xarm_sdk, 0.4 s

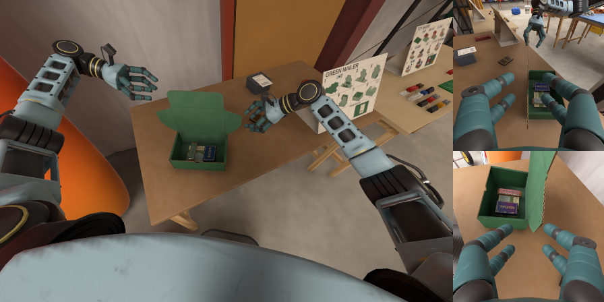R 554 -5 199, 5 73 -68, 98 11 19, 43, tips 18 -30 131, 19 30 131, -19 30 131, -19 -30 131. L 539 355 309, 10 -90 -42, -99 -11 2, 40, tips 19 28 131, 19 -28 131, -19 -29 131, -19 28 131. Base. Head 10 57. Camera 123 14 633, 53 9 -84, 17 -98 0
right.set_servo_cartesian([554.3, -5.4, 198.5, 164.6, -44.8, 107.6])
right.set_gripper_position(328)
right.move_thumb(18.3, -29.8, 131.2)
right.move_index(18.6, 29.5, 131.1)
right.move_middle(-18.6, 29.6, 131.1)
right.move_ring(-18.6, -29.7, 131.2)
left.set_servo_cartesian([538.9, 355.4, 308.8, 177.9, -65.0, -81.5])
left.set_gripper_position(306)
left.move_thumb(18.5, 27.9, 131.2)
left.move_index(18.6, -28.4, 131.1)
left.move_middle(-18.6, -28.9, 130.9)
left.move_ring(-18.6, 28.1, 131.1)
base.move(0.0, 0.0, 0.0)
head.move(10.0, 57.0)

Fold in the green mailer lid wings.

right.set_servo_cartesian([554.4, -5.5, 198.5, 164.6, -44.8, 107.5])
right.set_gripper_position(332)
right.move_thumb(18.3, -30.0, 131.2)
right.move_index(18.6, 29.9, 131.2)
right.move_middle(-18.6, 30.0, 131.2)
right.move_ring(-18.6, -30.1, 131.3)
left.set_servo_cartesian([544.8, 302.6, 285.4, 178.0, -65.1, -81.6])
left.set_gripper_position(188)
left.move_thumb(18.5, 20.0, 131.2)
left.move_index(18.6, -21.0, 131.4)
left.move_middle(-18.6, -21.5, 131.2)
left.move_ring(-18.6, 20.4, 131.4)
base.move(-0.1, 0.1, 0.0)
